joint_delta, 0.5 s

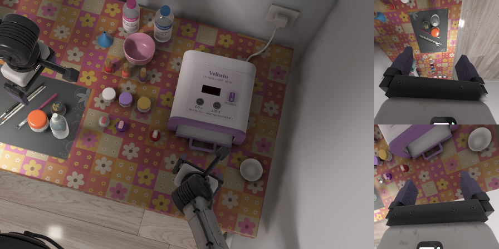R joints -6 74 -35 105 22 -33 -110, 402 -494 139, 58 -5 -81, -21 -97 -9, 94. L joints 85 7 -94 97 -96 85 -14, 440 -83 358, 0 -3 -100, -97 26 -1, 94. Torso joints 563. Camera 27 -415 1426, 36 -1 -93, 24 -96 11

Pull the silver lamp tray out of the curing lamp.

R595371443310381658382500 L500500500500500500500500
